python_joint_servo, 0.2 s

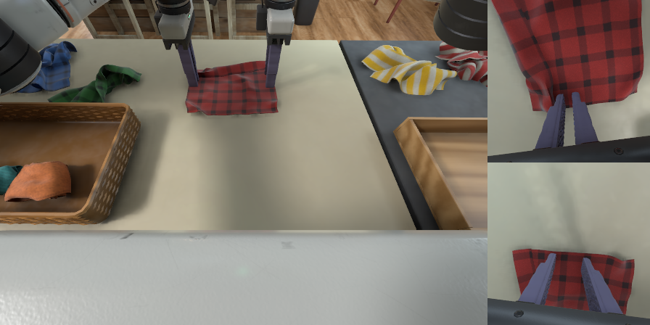R joints 103 1 -115 41 -62 84 -54, 608 -72 803, 0 0 -100, -100 1 0, 43. L joints 91 15 -83 51 86 -96 -54, 607 140 795, 0 0 -100, -100 0 0, 13. Torso joints 193. Base. Head 0 60. Camera 137 0 1145, 50 0 -87, 0 -100 0
right.servo_j([1.806, 0.026, -2.015, 0.720, -1.084, 1.472, -0.944])
right.gripper.move(0.043)
left.servo_j([1.581, 0.256, -1.447, 0.897, 1.495, -1.678, -0.934])
left.gripper.move(0.013)
torso.move(0.193)
base.move(0.000, 0.000, 0.000)
head.move(0.000, 1.046)

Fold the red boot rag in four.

right.servo_j([1.797, 0.026, -2.017, 0.721, -1.088, 1.465, -0.943])
left.servo_j([1.578, 0.255, -1.447, 0.896, 1.493, -1.675, -0.935])
left.gripper.move(0.022)
